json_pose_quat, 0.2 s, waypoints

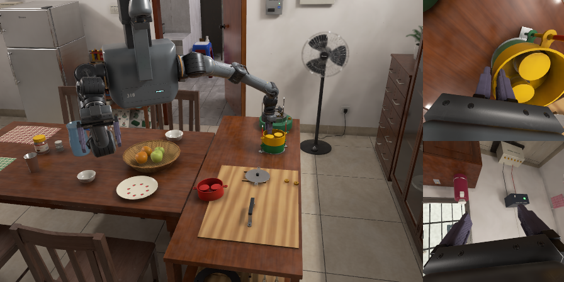R 674 -225 621, 78 0 -62, 0 100 0, 94. L -183 765 98, 0 0 -100, 100 7 0, 16. Base. Camera 1742 -196 1144, -85 26 -46, 31 95 -3
{"right": {"position": [0.674, -0.225, 0.621], "rotation": [0.435, -0.001, 0.901, 0.000], "gripper": 0.094}, "left": {"position": [-0.183, 0.765, 0.098], "rotation": [0.000, -0.683, -0.730, 0.000], "gripper": 0.016}, "base": [0.000, 0.000, 0.000]}

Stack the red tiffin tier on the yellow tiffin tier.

{"left": {"position": [-0.183, 0.765, 0.111]}}
